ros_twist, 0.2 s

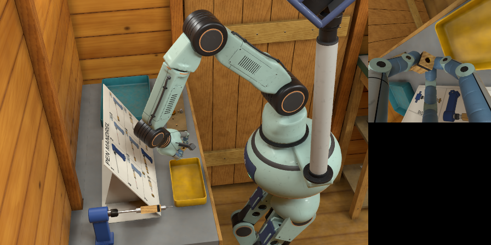R 324 -27 105, -39 -51 -76, 73 33 -60, 13, tips 0 -24 147, 7 7 147, -7 7 147. Base. Camera 406 1198 1219, -6 -77 -63, -99 10 -3

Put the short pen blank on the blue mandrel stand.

twist: {linear: {x: 0.009, y: 0.168, z: 0.021}, angular: {x: -0.31, y: -0.48, z: -1.21}}
gripper: {position: 0.000}
thumb: {thumb_x: 0.000, thumb_y: 0.000, thumb_z: 0.000}
index: {index_x: 0.000, index_y: 0.000, index_z: 0.000}
middle: {middle_x: 0.000, middle_y: 0.000, middle_z: 0.000}
cmd_vel: {linear: {x: 0.000, y: 0.000}, angular: {z: 0.00}}
